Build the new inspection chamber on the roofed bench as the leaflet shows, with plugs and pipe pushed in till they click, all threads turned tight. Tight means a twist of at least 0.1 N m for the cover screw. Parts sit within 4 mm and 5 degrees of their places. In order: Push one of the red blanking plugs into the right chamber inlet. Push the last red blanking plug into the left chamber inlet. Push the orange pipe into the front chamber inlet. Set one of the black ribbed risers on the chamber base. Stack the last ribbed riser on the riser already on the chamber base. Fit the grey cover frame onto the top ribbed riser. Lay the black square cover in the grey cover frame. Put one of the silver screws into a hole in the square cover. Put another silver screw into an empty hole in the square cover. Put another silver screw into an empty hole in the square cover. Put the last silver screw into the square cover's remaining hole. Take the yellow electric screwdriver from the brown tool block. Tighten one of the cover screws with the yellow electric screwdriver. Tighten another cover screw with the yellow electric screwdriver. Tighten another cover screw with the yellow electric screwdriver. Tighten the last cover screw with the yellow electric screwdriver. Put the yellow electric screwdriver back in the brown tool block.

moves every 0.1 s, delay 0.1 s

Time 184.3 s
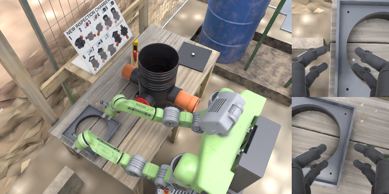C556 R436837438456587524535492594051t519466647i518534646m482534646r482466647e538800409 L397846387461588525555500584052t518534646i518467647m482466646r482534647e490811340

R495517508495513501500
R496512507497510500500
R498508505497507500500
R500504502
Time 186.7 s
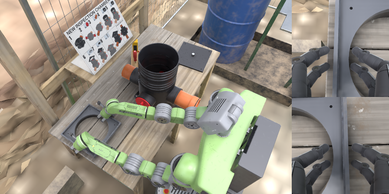C556 R427859446461588526555500584040t519473647i518528647m482529646r482472647e527797413 L391859391461588525555500584040t518528646i518472647m482472646r482528647e486810342

Rt500505500i500495500m500496500r500506500 Lt500496500i500505500m500505500r500495500
Rt500505500i500495500m500496500r500506500 Lt500496500i500505500m500505500r500495500
Rt500505500i500495500m500496500r500506500 Lt500496500i500505500m500505500r500499500
Rt500505500i500495500m500496500r500501500 Lt500496500i500505500m500505500
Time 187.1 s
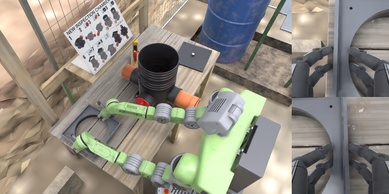C556 R427859446461588526555500584028t519479647i518523647m482524646r482478647e527797413 L391859391461588525555500584029t518523646i518478647m482478646r482524647e486810342

Rt500505500i500501500m500496500 Lt500496500i500505500m500505500
Rt500505500i500501500m500496500 Lt500496500i500501499m500505500
Rt500505500m500501500 Lt500496501m500499500
Rt500505500 Lt500496501m500499500
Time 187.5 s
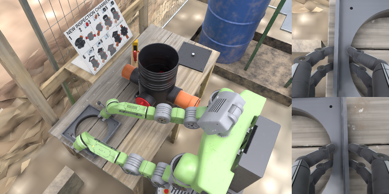C556 R427859446461588526555500584022t519485647i518523647m482522647r482478647e527797413 L391859391461588525555500584022t518518646i518481647m482481647r482525647e486810342

Rt500505500 Lt500495500
Rt500505500 Lt500498499m500502499
Rt500505500 Lt500484492i500522491m500524490r500476491
Rt500505500 Lt500470483i500541477m500542475r500457477
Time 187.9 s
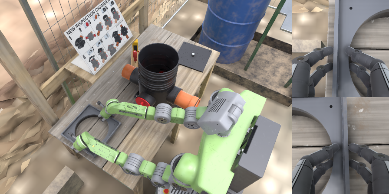C556 R427859446461588526555500584016t519492647i518523647m482523646r482478647e527797413 L391859391461588525555500584020t518516647i518480646m482480647r482525647e486810342

Rt500508496i500485495m500486496r500516495 Lt500460473i500551462m500552460r500447463
Rt500520487i500466484m500467485r500535483 Lt500461473r500449464
Rt500529477i500452468m500452469r500550466 Lm500551461
R502498499500500500500t500527478i500450463m500451464r500554459
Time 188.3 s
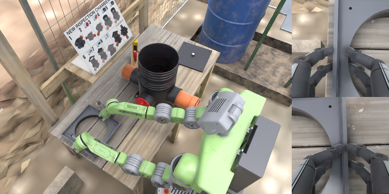C556 R427859446461588526555500584001t519501642i518519646m482519645r482479647e527797413 L391859391461588526555500584017t518515646i518482645m482482646r482521646e486811342

Rt499525480r500554459
Rt499523482
R501496500 L502497500
R501489500e498499501 L501489500
R502479499 L501480500
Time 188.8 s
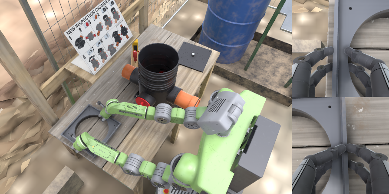C556 R427858446461588526555500583000t519503641i518518645m482518645r482479646e527798413 L391859391461588526555499584017t518514646i518482646m482482646r482521646e486811342

R503471497 L504472500t500477484r500447463
R506468495 L508468498t500480486
R512465492 L513465495
R517463488t499522483i500451463m500452464 L518463491
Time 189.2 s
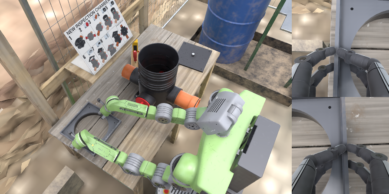C556 R428848445461588526555500583000t519503641i518518645m482518645r482480646e529797413 L393849390461588525554500584000t519500639i518484645m482484645r482523646e486809342

R521461485 L522461488
R523461484 L524461487
R523461484 L524461487
R523462484 L524462487
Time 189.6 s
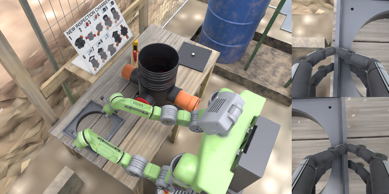C556 R437833440460588526555500583000t519503641i518518645m482518645r482479646e535796410 L401834384461588526554500584000t519500639i518484645m482484645r482523646e490808339

R523462484 L524462487
R523462485t499521485r500554459 L524462488
R522463485 L524463488
R521466486 L522465489
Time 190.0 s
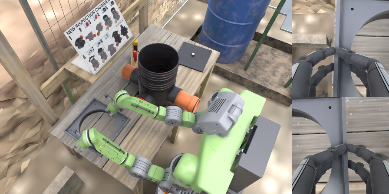C556 R446819434460588526555501583000t519503641i518518645m482518645r482479646e541794407 L410819379461588526554500584000t519500639i518484645m482484645r482523646e495804336

R516472488 L518472491
R512480491 L513480494
R506489494 L508488498
R503495497
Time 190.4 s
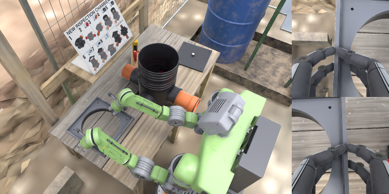C556 R452809430460588526555500583000t519503641i518518645m482518645r482479646e544790405 L416810375461588526554500584000t519500639i518484645m482484645r482523646e498800335

hold
hold
Lt500481487m500549461
Rt499520486i500451462m500452463r500554458 B495495500
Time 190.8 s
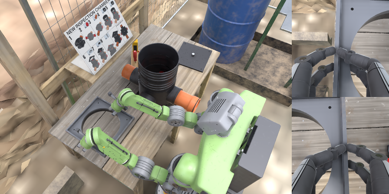C556 R452809430461588526555500583000t519503641i518518645m482518645r482479646e544790405 L416809375461589525554500584000t519500639i518484645m482484645r482523646e498799335

B488486500
B478475500
B471466500
B464458500
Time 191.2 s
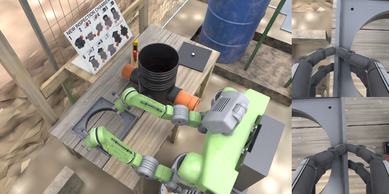C556 R460809432461588526555500583000t519503641i518518645m482518645r482479646e551790407 L424810377462589525554499584000t519500639i518484645m482484645r482523646e505799336

B460453500
B457451500
B457452500
Rt499519487 B460454500
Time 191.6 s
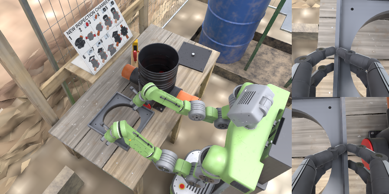C556 R486809440461588526556500583000t519503641i518518645m482518645r482479646e575790414 L450809384461589525554500584000t519500639i518484645m482484645r482523646e528799343

B464458499
B470465499
B477474500
B485483500
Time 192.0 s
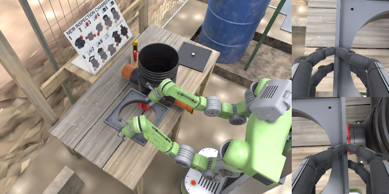C556 R507809446461588526556501583000t519503641i518518645m482518645r482479646e597790420 L471809391461588525554500584000t519500639i518484645m482484645r482523646e551799350

L499500499
Re499498500 Le498503501
hold
Rt499518488r500554457
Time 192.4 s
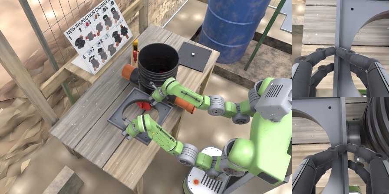C556 R510809447461588526556501583000t519503641i518518645m482518645r482479646e603790422 L474809392461589525554500584000t519500639i518484645m482484645r482523646e556800352

hold
hold
hold
hold
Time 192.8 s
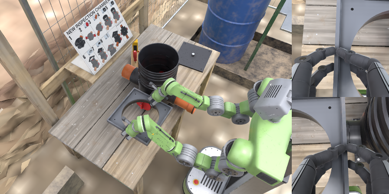C556 R510809447461588526556500583000t519503641i518518645m482518645r482479646e603789422 L475809391461589525554500584000t519500639i518484645m482484645r482523646e556800351

hold
hold
R500496498 L502495502t499482488i501548462r501447462
R497488498t499517489i500451461 L499487501
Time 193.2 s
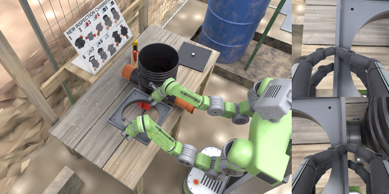C556 R510809447461588526556500583000t519503641i518518645m482518645r482479646e603789422 L474809391461589525554500584000t519500639i518484645m482484645r482523646e556800351

R493478498 L495477501
R489467497 L490467500
R486460496 L488460500
R484456496 L487456499
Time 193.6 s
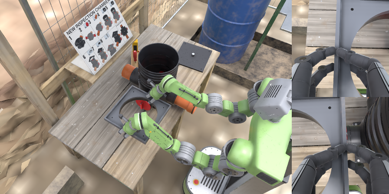C556 R506800446461588526556500583000t519503641i518518645m482518645r482479646e599784422 L471800391461589525554500584000t518500639i518484645m482484645r482523646e552794352

R484455496 L486454500
R485454497e477466501 L486454501e489477503
R486454499 L488453502
R488454502 L490453505500501501500
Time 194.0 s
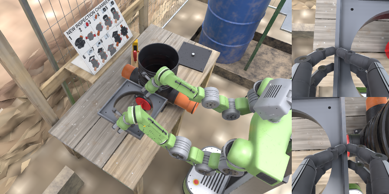C556 R500783446461588526556500583000t519502641i518517645m482518645r482479646e591769422 L464783391461588525554500584000t518500639i518484645m482484645r482523646e545779354

R491453506t499517490m500452462r500554456 L492452509
R496454512 L497455516
R500457518 L502456522
R506462525 L508461528
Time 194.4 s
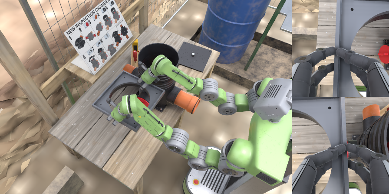C556 R496765450461588526556500583000t519503642i518517645m482518645r482479646e586752424 L460766394462589525554499584000t518500640i518484645m482484645r482523646e540762356

R511467530 L513466533
R516474534e494497521 L518473537e502486512
R519480536501498500500 L521479539
R522486537 L523485541
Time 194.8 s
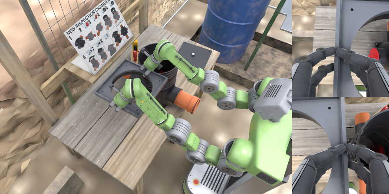C556 R500753463461588526555500583000t519503642i518517645m482518645r482479646e586743431 L465754407461588526554499584000t518500640i518484645m482484645r482523646e540750363

R524490537r500553457 L525489541
R525492537500499500500 L527491540
R525493537 L528493540
R526494537e510501523 L528494540500501501500
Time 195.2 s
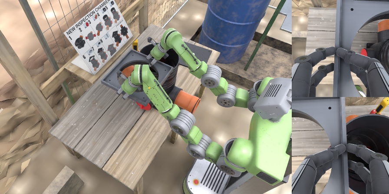C556 R509750479460588526555500584000t519503642i518517645m482518645r482479646e589744440 L473751423461588525554499584000t518500640i518484645m482484645r482523646e545746372

R526495537 L527494540
R525494537 L527493540
R525494537 L527494540
R525493536 L527494539
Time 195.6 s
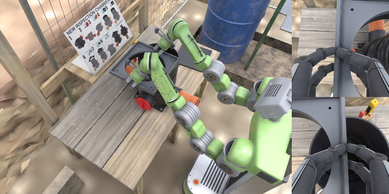C556 R519749495460588525555501584000t519503642i518518645m482518645r482479646e594744448 L483749440461589525553499585000t518500640i518485645m482484645r482523646e551742380

R525493536 L527494539
R525494536 L527494539
R525494536 L527494539
R525495535 L527495538
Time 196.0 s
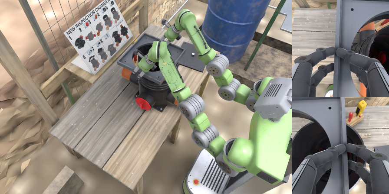C556 R529747511460588525555501584000t519503642i518518645m482518645r482479646e600741457 L493748456461589525553500585000t518500640i518485645m482484645r482523646e556737388

R523497533 L526498536
R519507526e504511520 L521507529e509504518
R513516517 L515516520e505518516
R506520507 L508521510
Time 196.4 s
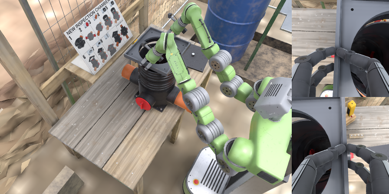C556 R537749525460588525555501584000t519503642i518518645m482518645r482479646e605741465 L502749469461589525553500584000t518500640i518485645m482484645r482523646e561732396

R502516500i500451460 L504518503
R500508496 L503509498
R501501495501498500500 L504502498500500501500
hold
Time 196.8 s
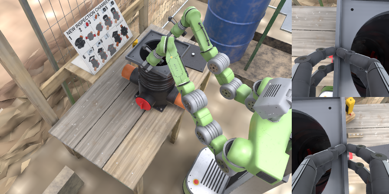C556 R538756526460588526555501584000t519503642i518518645m482518645r482479646e605749467 L503756471461589525553499584000t518500640i518485645m482484645r482523646e562741398

Lt500482489m501549460r501447462
R500499497
R500502497 L504501498501500501500
R500504497501497500500 L505505497
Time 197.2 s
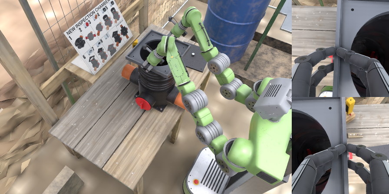C556 R538756527460588525555501584000t519503642i518518645m482518645r482479646e605749467 L503756471461588525553500585000t519500640i518485645m482484645r482523646e562741398

R500505497 L505507498500500501500
R500505497 L504505499
R501506496 L503506499
R500506496 L503507499500501502500
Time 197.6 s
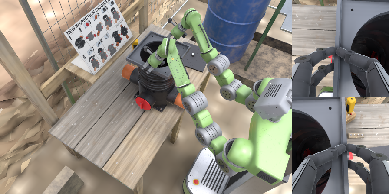C556 R538759527459588525554501584000t519503642i518518645m482518645r482479646e606752467 L504759471460588525552500585000t519500640i518485645m482484645r482523646e562745398

R500507496501499500500 L502508498
R500508496501499501500 L502508498
R500508495 L502508498501501501500
R500506495502498501500 L503507498
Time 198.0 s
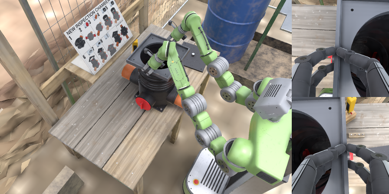C556 R538763527458587526554501584000t519503642i518517645m482518645r482479646e606757467 L504763471459588525552500585000t519500640i518484645m482484645r482523646e563750398

R500503496i500451459r500554456 L502504498
L502500499500500501500
R500499496500499499500
L502499499
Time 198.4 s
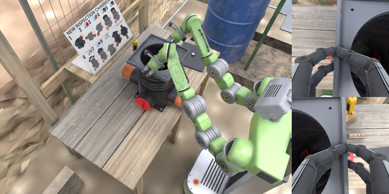C556 R539765526457586527554501584000t519503642i518518645m482518645r482479646e606760467 L504765471458587526552499585000t519500640i518485645m482484645r482523646e563753398

hold
Rt499513492i500459472m500460474r500545470 Lt499486491i501540473m501541473r501456475
Rt500504497i500484493m500484494r500518493 Lt500495498i500516494m500516494r500483495
Rt500499500i500500501m500500501r500500501 Lt500501500i500500501m500500501r500500501
Rt500499500i500501500m500501500r500499500 Lt500501500i500499500m500499500r500501500
Rt500498501i500501500m500501500r500499500 Lt500502500i500499499m500500499r500501500
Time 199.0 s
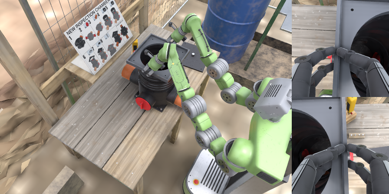C556 R539765526458587526553500585002t519502642i518519646m482519645r482478647e606760467 L504765471458587526552499585002t519501641i518483647m482482646r482524647e563753398

Rt500497500i500500499m500501499r500499499 Lt500502500i500500499m500500499r500502500
Rt500491501i500504499m500504499r500495499 Lt500510502i500496499m500496499r500505500
Rt500477503i500511500m500512500r500490500 Lt500521504i500488500m500488500r500511500
Rt499474504i500518500m500518501r500487500 Lt500523505i500485500m500484500r500511500
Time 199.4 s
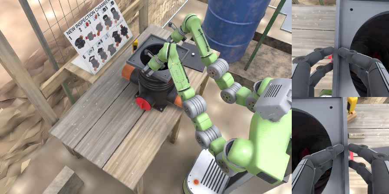C556 R538765526458587526553500585009t519498642i518522646m482522645r482476646e606760466 L504765471458587526552500585009t519505641i518480646m482479646r482526647e563753398

Rt499479503i500512500m500512501r500491500 Lt500518504i500491501m500491501r500506500
Ri500504500m500504501r500497500 Li500498501m500498501r500501500
Ri500498500m500498500r500502500 Lt500504500i500501500m500502500r500497499
R501497498t500498500i500495500m500496500r500504500 L501498498t500502500m500502500r500496500
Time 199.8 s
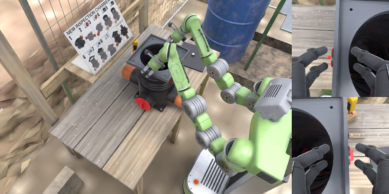C556 R538765526458587526553500585050t518471646i518537646m482537646r482465646e606760466 L504765471458587526552500585045t519529647i518468647m482467647r482536647e563753398

R504491496i500495500m500496500 L504492496r500496500
R508483494m500496500 L509483493
R512475492 L512475491
R514472490r500501500 L514472490
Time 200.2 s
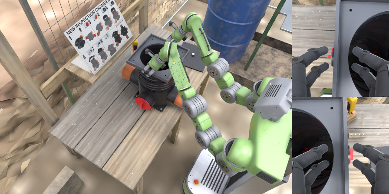C556 R540762525458587526553500585046t518469646i518532646m482533646r482468647e607757466 L506762470458587526552500585045t519530647i518469646m482469647r482531647e564751398

R512476491 L512477491
R509482493 L508483493
L504491496
R501496498
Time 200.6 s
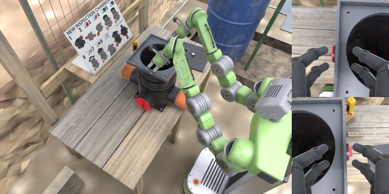C556 R544753522458587526553500585046t518469646i518531646m482531646r482469647e610750464 L510753467458587526552500585045t519530647i518469646m482469647r482531647e566745396

Re497502503
hold
hold
hold
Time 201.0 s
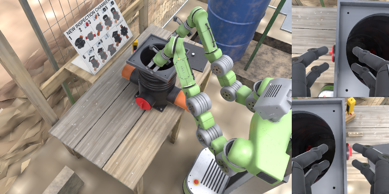C556 R544752522458587526553500585046t518469646i518531646m482531646r482469647e609750464 L510752467458587526552500585045t519530647i518469646m482469647r482531647e567744396

hold
R501499498 L500500497
R501499497 L500500496
hold
hold
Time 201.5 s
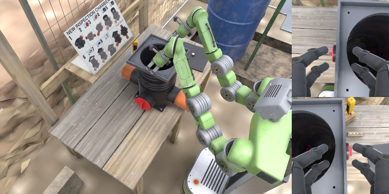C556 R545752522458587526553500585046t518469646i518531646m482531646r482469647e609750464 L510752466458587526552500585045t519530647i518469646m482469647r482531647e566744396

R500499498
hold
R503496501501499500500t500502500i500498500m500497500r500503500 L499497495e497503501
R508491507503496499500t500508499i500489498m500489498r500511498 L495493488
R515485515505492497500t500503500i500496500m500496500r500504500 L490488480501501501500
R521479521506489496500t500498500i500502500m500502500r500498500 L485483471
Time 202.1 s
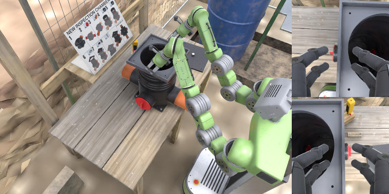C556 R546751523458587527551498586041t518472646i518528646m482528646r482472646e610749465 L509751465458587526552500585045t519530647i518469646m482469647r482531647e566745395

R526475526508487495500i500505501 L482483464502501500500
R528474530509485495500 L479485458502501500500
R528478531510485494500e510482521 L476493455502501500500
R527484529510485494500e509489521 L476502454502501500500
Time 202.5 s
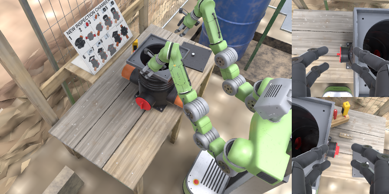C556 R555741534459587527533486593043t518470646i518529646m482529646r482471646e614740472 L502745451458586529554498584045t519530647i518469646m482469647r482531647e562744387

R525493527510485494500e508498520 L477515456502501500500
R524502525510485494500 L479526461502500500500
R522510523511485493500 L482534466502500500500
R520518521511486493500 L485540471
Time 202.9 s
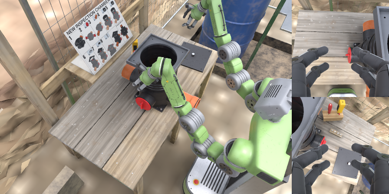C556 R566738547460587530510472595043t518470646i518529646m482530646r482470646e619737479 L492750434457584533555495584045t519530647i518469646m482469647r482531647e556753376

R517527519511486493500 L487544474501501500500
R515533516511486492500 L487545476501501500500
R514537515511486492500 L488546476501501500500
R514538514511487491500 L488546477502501500500
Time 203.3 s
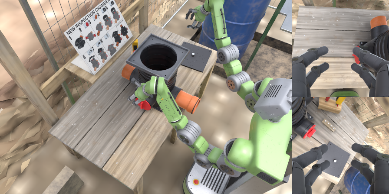C556 R573749556463586536487457589043t518470646i518529646m482530646r482470646e621750485 L486767423457583535556494583045t519530647i518469646m482469647r482531647e555770368

R514538514511487491500 L489543478
R514537514510487491500 L490537481501500501500
R513537514510487490500 L493529484501500501500
R513535513510487489500 L495522488
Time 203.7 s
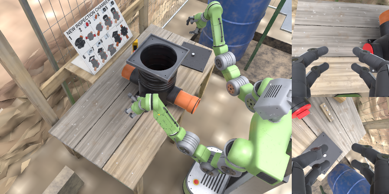C556 R579765563466584542465447577043t518470646i518529646m482530646r482470646e623768488 L481785415457582537557492582045t519530647i518469646m482469647r482531647e556786361

R512535513510487489500 L497513492
R512533513510487489500 L498506496
R512533512510488489500
R512532512509488489500
